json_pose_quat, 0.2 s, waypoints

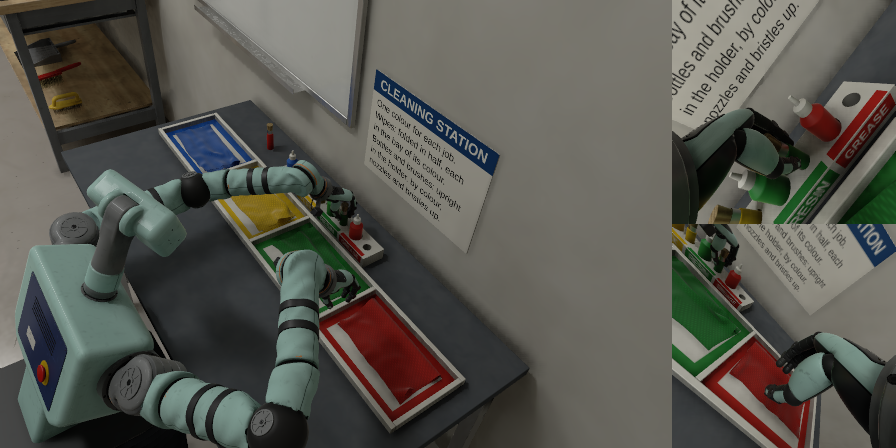R 568 -253 158, 7 0 -100, 100 -1 7, 27, tips 13 19 104, 18 59 105, 3 59 105. L 810 33 64, 17 -1 -98, -96 20 -17, 15, tips 12 -24 104, 17 -52 105, 3 -52 105. Base. Camera 82 -805 1066, 47 56 -68, 80 -59 7
{"right": {"position": [0.568, -0.253, 0.158], "rotation": [0.022, 0.710, 0.703, 0.025], "gripper": 0.027, "thumb": [0.013, 0.019, 0.104], "index": [0.018, 0.059, 0.105], "middle": [0.003, 0.059, 0.105]}, "left": {"position": [0.810, 0.033, 0.064], "rotation": [0.063, -0.629, 0.772, -0.061], "gripper": 0.015, "thumb": [0.012, -0.024, 0.104], "index": [0.017, -0.052, 0.105], "middle": [0.003, -0.052, 0.105]}, "base": [0.000, 0.000, 0.000]}

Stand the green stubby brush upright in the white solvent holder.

{"left": {"position": [0.810, 0.033, 0.059], "rotation": [0.065, -0.629, 0.772, -0.060], "gripper": 0.000, "thumb": [0.014, -0.038, 0.100], "index": [0.017, -0.043, 0.102], "middle": [0.003, -0.048, 0.103]}}
